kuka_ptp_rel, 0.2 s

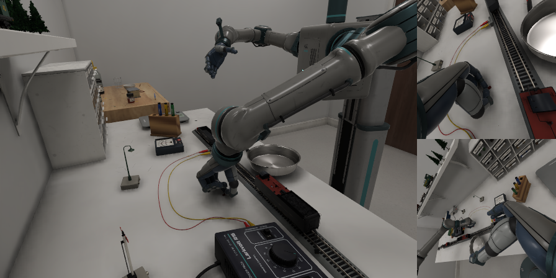R joints 115 66 72 123 123 37 -116, 455 3 282, -31 93 -20, 85 17 -50, 93, tips 15 -10 122, 21 103 119, 4 105 123, -13 105 119, -28 101 98. L joints 131 71 20 84 120 60 98, 486 432 -5, -18 11 -98, -60 77 20, 0, tips 18 -40 103, 20 -54 103, 7 -33 75, -8 -29 67, -17 -31 60. Torso joints 702. Camera 523 945 364, 0 -92 -38, -100 3 -5

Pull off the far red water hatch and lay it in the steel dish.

L: PTP_REL {A1 0.11, A2 0.04, A3 -0.04, A4 0.05, A5 -0.08, A6 0.05, A7 0.04}
